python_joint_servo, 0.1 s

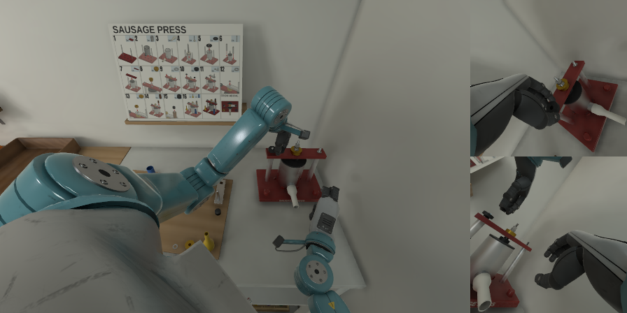R joints 23 -3 -63 81 -76 -44 98, 497 129 157, 77 34 -54, 55 6 83, 40, tips 15 19 124, 21 74 125, 4 74 125. L joints 35 23 -8 112 11 -105 31, 515 308 234, 2 -2 -100, -94 -35 -2, 21, tips 16 -30 124, 24 -66 125, 6 -65 125. Torso joints 423. Base. Head 47 42. Camera 91 61 626, 50 54 -67, 74 -68 0
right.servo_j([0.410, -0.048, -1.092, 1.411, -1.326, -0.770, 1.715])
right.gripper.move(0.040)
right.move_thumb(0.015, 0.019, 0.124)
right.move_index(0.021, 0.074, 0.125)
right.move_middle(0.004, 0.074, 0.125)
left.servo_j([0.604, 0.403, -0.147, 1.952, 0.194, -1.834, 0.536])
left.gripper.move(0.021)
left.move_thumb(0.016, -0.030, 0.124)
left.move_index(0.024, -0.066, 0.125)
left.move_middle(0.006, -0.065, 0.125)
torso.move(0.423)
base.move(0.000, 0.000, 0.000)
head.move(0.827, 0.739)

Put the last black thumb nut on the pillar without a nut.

right.servo_j([0.410, -0.048, -1.092, 1.411, -1.326, -0.768, 1.715])
left.servo_j([0.764, 0.335, -0.218, 1.776, 0.152, -1.799, 0.542])
left.gripper.move(0.006)
left.move_thumb(0.018, -0.048, 0.118)
left.move_index(0.023, -0.056, 0.122)
left.move_middle(0.006, -0.056, 0.122)
